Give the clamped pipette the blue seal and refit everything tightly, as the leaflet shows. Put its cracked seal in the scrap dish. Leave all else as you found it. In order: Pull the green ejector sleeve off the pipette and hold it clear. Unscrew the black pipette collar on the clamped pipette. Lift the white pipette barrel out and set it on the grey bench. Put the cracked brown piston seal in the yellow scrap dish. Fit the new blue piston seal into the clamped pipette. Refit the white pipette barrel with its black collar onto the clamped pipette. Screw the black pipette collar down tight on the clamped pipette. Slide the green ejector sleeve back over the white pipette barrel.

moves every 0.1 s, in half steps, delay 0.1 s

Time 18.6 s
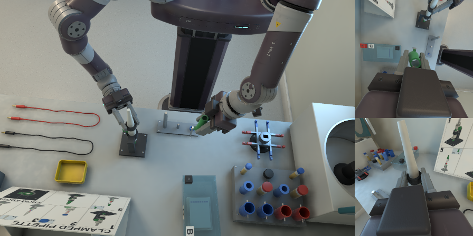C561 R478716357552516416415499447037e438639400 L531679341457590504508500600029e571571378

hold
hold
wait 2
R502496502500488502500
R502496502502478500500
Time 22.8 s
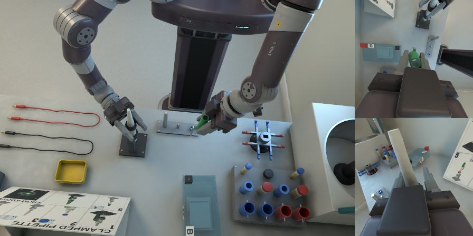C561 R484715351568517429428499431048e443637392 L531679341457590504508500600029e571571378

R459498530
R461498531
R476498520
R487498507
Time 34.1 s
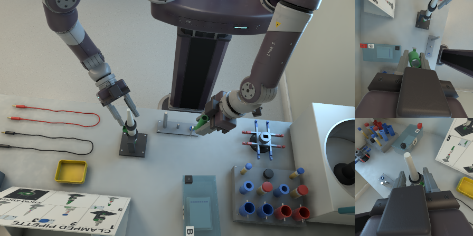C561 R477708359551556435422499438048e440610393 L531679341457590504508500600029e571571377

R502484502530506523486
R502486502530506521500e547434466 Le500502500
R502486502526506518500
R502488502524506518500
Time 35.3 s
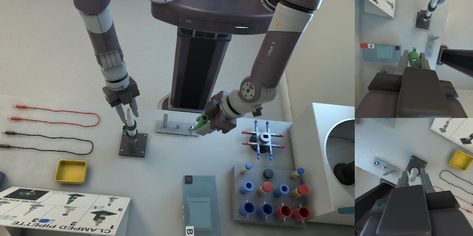C561 R477703359519593468415499447034e467580381 L531679341457590504508500600029e571571378

hold
R502498502500500500466
hold
hold
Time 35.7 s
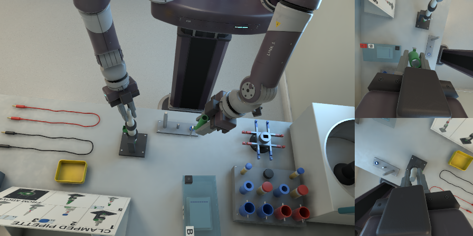C561 R477702359519593468415499447016e467580381 L531679341457590504508500600029e571571378

hold
R502496502
R502490502
R502488502
R502488502
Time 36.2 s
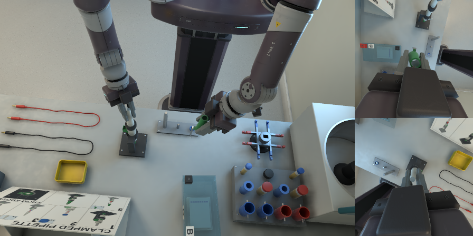C561 R477701359519593468415499447016e467579381 L531679341457590504508500600029e571571378

hold
R502494500
hold
hold
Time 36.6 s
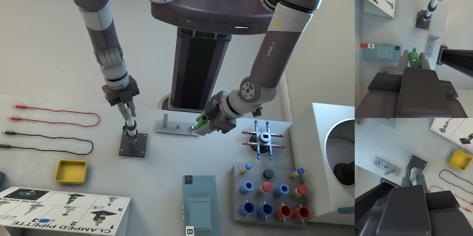C561 R477701359519593468415499447016e467578381 L531679341457590504508500600029e571571378

R502496502500490500500
R502498502500482500500
hold
R502498502498496500500
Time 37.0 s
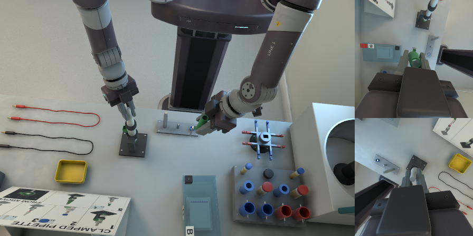C561 R477700359522593470419499441016e467578382 L531679341457590504508500600029e571571378

hold
hold
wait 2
R504498502
hold
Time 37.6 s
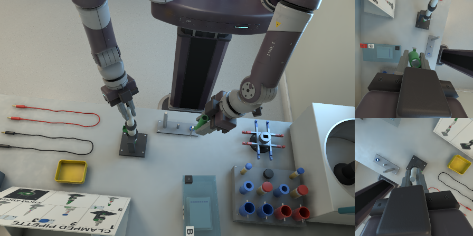C561 R477700359522593469420499440016e466578382 L531679341457590504508500600029e571571378

R504498500
hold
hold
R504486502
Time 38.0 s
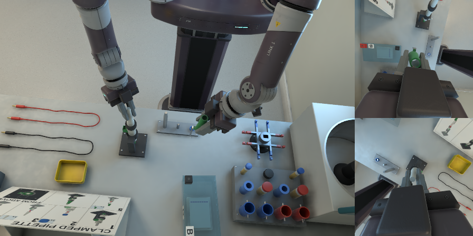C561 R477700359522593469420499440016e467578382 L531679341457590504508500600029e571571378

R504470502
R504452502500500500500
R502440500
R493442493500502500500
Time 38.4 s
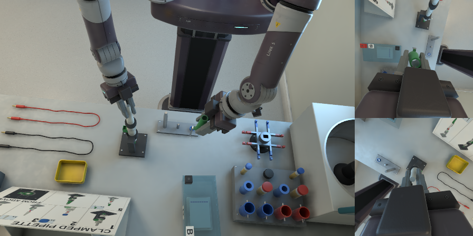C561 R477695359522593469420499440016e468572384 L531679341457590504508499600029e571571378

R481454484500504500500
R467482467500506500500
R454510456500510500500
R454544456500514500500
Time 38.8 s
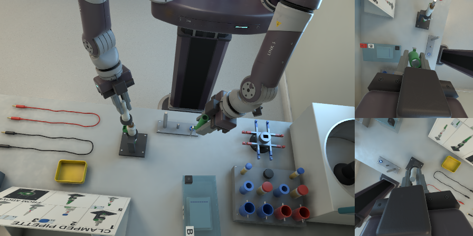C561 R473686355521593469418499442016e469566389 L531679341457590504508500600029e571571378

R461568462500516500500
R469586469498516500500
R470594473498516500500
R472600475498516502500
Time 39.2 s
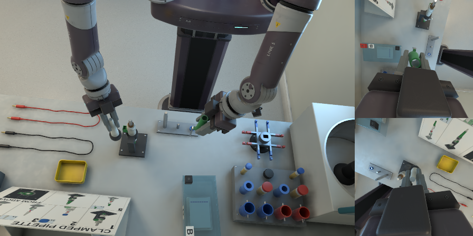C561 R464699346519593467413500451016e463579382 L531679341457590504508500600029e571571378

R472598475500516502500
R472600475500516502500
R474600476498516502500
R483594484498512502500
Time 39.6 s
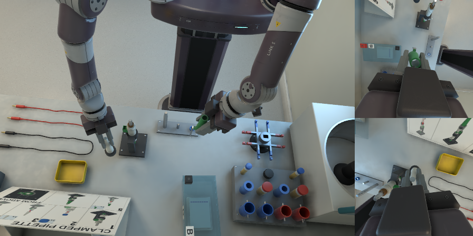C561 R458721340515593466408500461016e459600376 L531679341457590504508500600029e571571378

R493582493
R498562500
R500540502
R502526504
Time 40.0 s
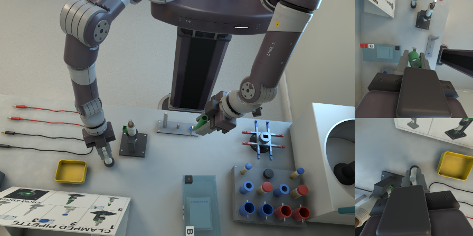C561 R455738337513592464406500466016e458618375 L531679341457590504508500600029e571571378

R504518502
R504508502
R502502502500500500522
R502500502
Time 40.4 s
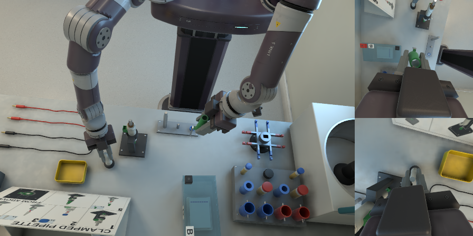C561 R455743337513592464406500466016e458623375 L531679341457590504508500600029e571571378

hold
hold
hold
hold
R504484502
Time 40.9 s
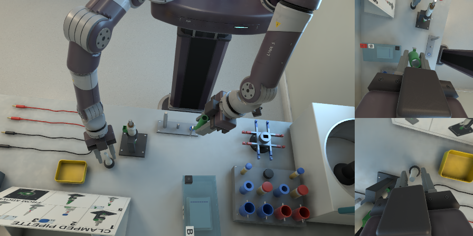C561 R455743337513592464406500466038e458623375 L531679341457590504508500600029e571571378

R502468502
R502442502
R504418502
R506400505
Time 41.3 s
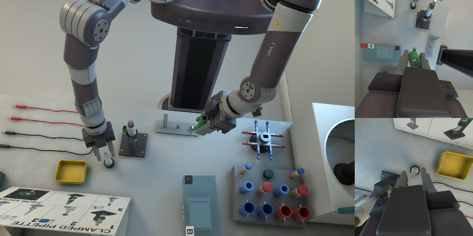C561 R455734337513592464406500466038e458617375 L531679341457590504508499600029e571571378

R509392509500498500493
R522392520500494500500
R541404536502490500500
R559420554502484500500
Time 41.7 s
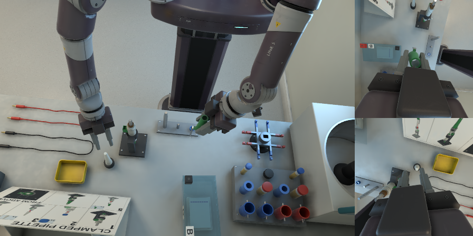C561 R458713340513592464407499464031e459595377 L531679341457590504508499600029e571571378

R573438563500480498500
R576460567500480498500
R570480565500482500500
R552510549500488500500e511506487 Le500502500
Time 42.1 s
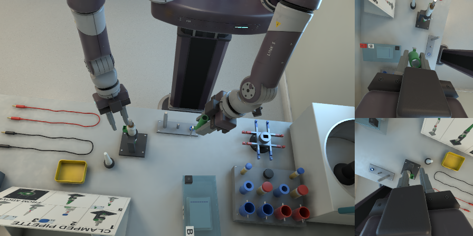C561 R470702351517593466411499454031e466580381 L531679341457590504508499600029e571571378

R535536531502492498500
R519552516
R507554507500498500500
R502538502
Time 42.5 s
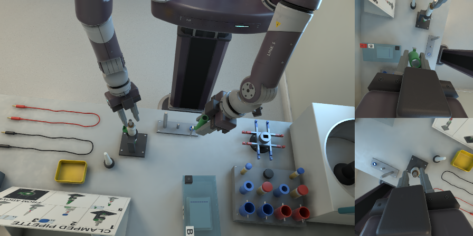C561 R477710358519593468415500448031e467586378 L531679341457590504508500600029e571571378

R502522504
R502508502
R502502502
hold
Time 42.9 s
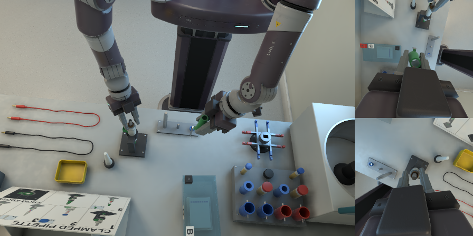C561 R477714358519593468415499448031e466592376 L531679341457590504508500600029e571571378

hold
R502498500500500500469
hold
hold
hold
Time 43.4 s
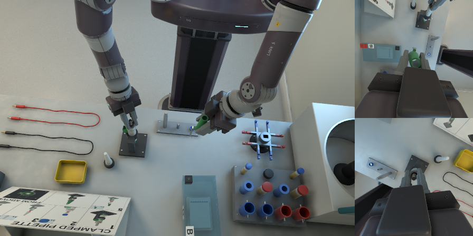C561 R477714358519593468415499448019e466592376 L531679341457590504508500600029e571571378

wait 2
R502486502
R502470502
R502452504
R500440502
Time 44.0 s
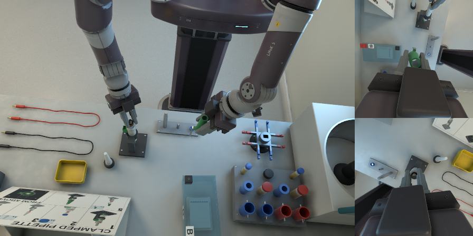C561 R477711358519593468415499448019e466589377 L531679341457590504508499600029e571571378

R490442497500504500500
R475452488498508500500
R452478474496514498500
R431508460496520498500
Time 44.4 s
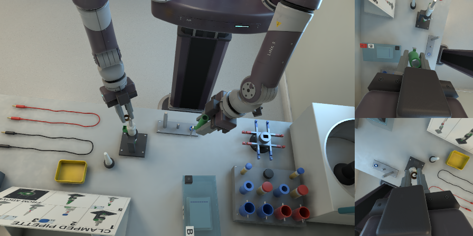C561 R473700356518592466413499451019e467578381 L531679341457590504508500600029e571571378

R420536455496524500500
R418554454494526499500
R420564455492528499500
R422564457492528501500
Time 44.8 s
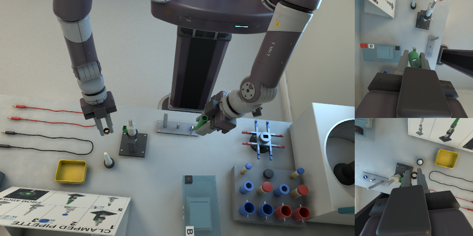C561 R457709346514591461406500467019e458586381 L531679341457590504508500600029e571571378

R422566457494528501500
R422566457494528501500
R422566457492528501500
R424564457492528501500
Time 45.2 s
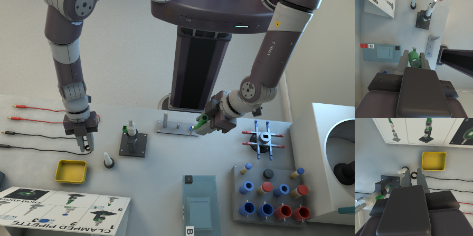C561 R440723337506589455401499487019e451604380 L531679341457590504508500600029e571571378

R427560459494528499500
R435554466494524499500
R452540474496518502500
R471524483498512502500
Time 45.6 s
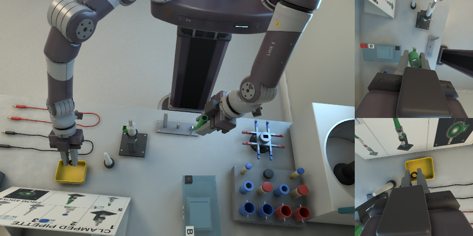C561 R425736328498587451400501504019e448622382 L531679341457590504508500600029e571571378

R489508493
hold
R502498502
hold
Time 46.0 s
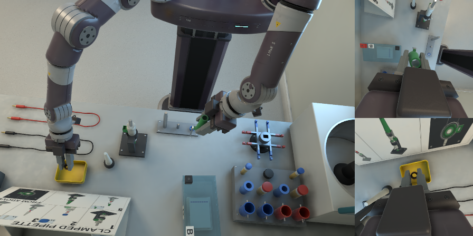C561 R422738327496587451400500508019e448628383 L531679341457590504508500600029e571571378

hold
R504506502
R504518500498500500500
R502538498
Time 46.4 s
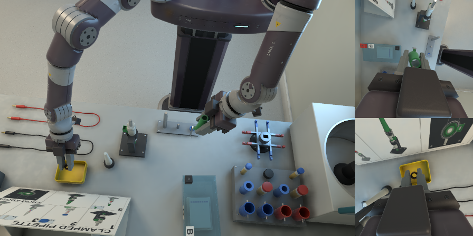C561 R422739327496587451400500508019e448629383 L531679341457590504508500600029e571571378

R500552498
R500552500
R502544500
R502528502
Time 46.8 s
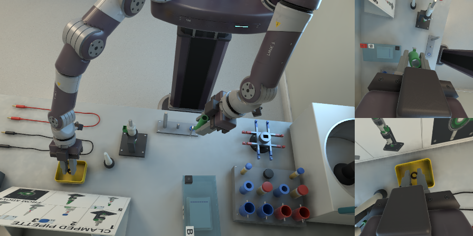C561 R422750326496587450400500508019e450642385 L531679341457590504508500600029e571571378

R502516502
R502506502
R504502502500500500512
hold
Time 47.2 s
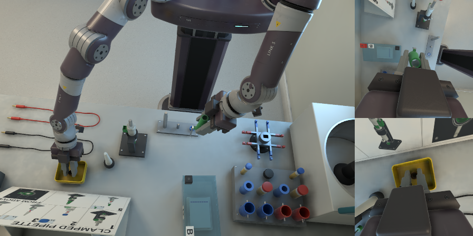C561 R422753326496586450400500508019e452648387 L531679341457590504508500600029e571571378

hold
hold
hold
hold
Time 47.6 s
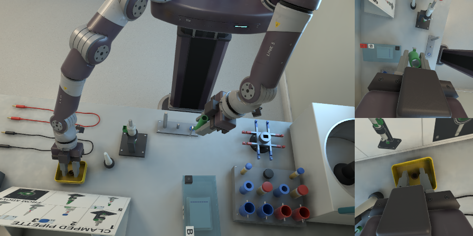C561 R422754326496587450400500508031e452649388 L531679341457590504508500600029e571571378

hold
hold
R502494504
hold
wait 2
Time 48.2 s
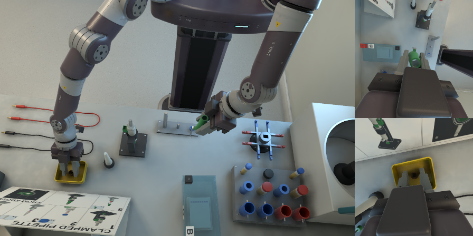C561 R422753326496586450400500508031e452649388 L531679341457590504508500600029e571571378

R504484504
R504466504
R506440503
R510416503500498502500
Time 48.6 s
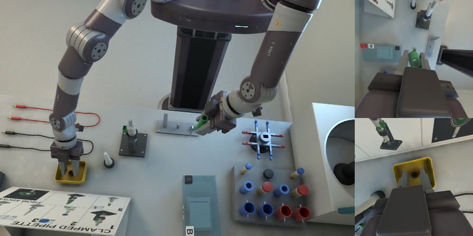C561 R422751326496586450400500508031e451644386 L531679341457590504508500600029e571571378

R526400506500494500500
R545396512500490500500
R571410516500484500500
R591426520500478500500
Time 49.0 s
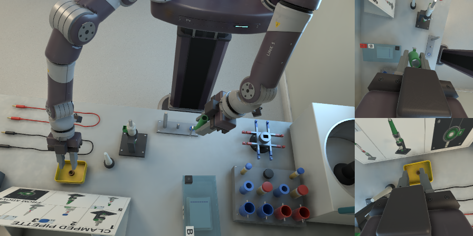C561 R426732327497586450400499505031e449621381 L531679341458590504508499600029e571571378

R604448524500474500500
R612462526502472500500
R614472526502472498500
R614474526500472498500
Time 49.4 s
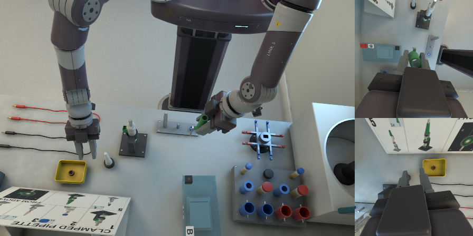C561 R446720332505587450401498488031e455604378 L531679341457590504508499600029e571571378

R616478531500470498500
R617484537500470500500
R615490541500472500500
R614492545500470498500
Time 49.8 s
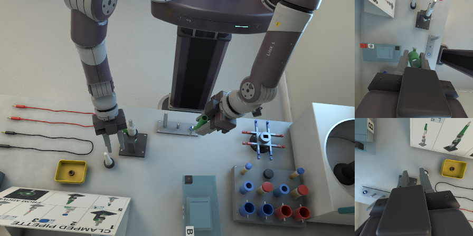C561 R469716338514587453405498468031e466598375 L531679341457590504508500600029e571571378

R610498548502470498500
R610504552502470500500
R607510558500470500500
R603512562500470498500
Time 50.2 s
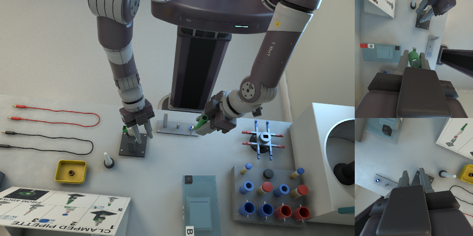C561 R492716347523588458414498449031e478597371 L531679341457590504508500600029e571571378

R599518565500472498500
R596522567500472500500
R594524569500472500500
R592524569500472498500
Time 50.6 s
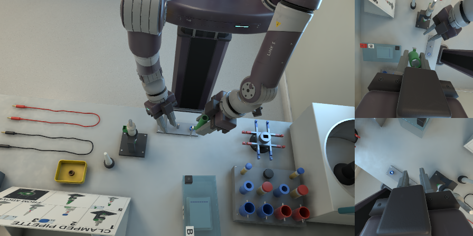C561 R512720360531588463426498433031e494602369 L531679341457590504508500600029e571571378

R588532566500474498500
R579544559500476500500e596568481 Le500502500
R558560545502482500500
R537572532502488498500
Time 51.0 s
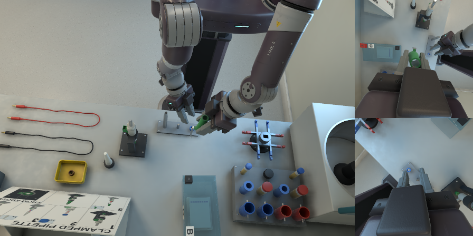C561 R530727373537588470439498420031e514612368 L531679341457590504508500600029e571571378

R519558514
R505538507
R500518504
hold
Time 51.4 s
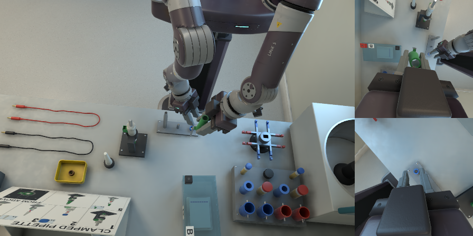C561 R536740377539588473444499417031e520625369 L531679341457590504508500600029e571571378

hold
hold
hold
R500500500
R498502500
